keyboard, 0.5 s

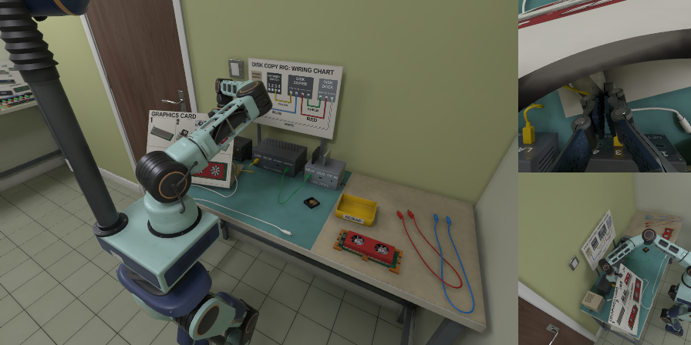R -174 578 1048, -8 96 -27, -96 1 29, 2. Base. Camera 1527, -1 56 83, 100 2 0

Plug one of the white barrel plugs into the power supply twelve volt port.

> a5 w3 x2
